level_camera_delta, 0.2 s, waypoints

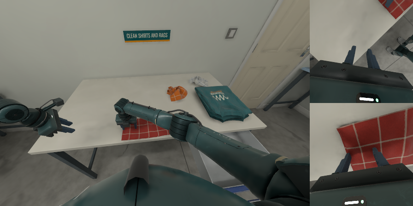R -161 561 376, -2 100 8, 99 1 12, 65. L -405 420 282, 13 93 35, 61 20 -77, 33. Base. Head -7 43. Camera 1380, 0 68 73, 100 0 0

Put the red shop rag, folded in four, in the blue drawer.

R500501500500500500500 L500500500 B500500500 E499500
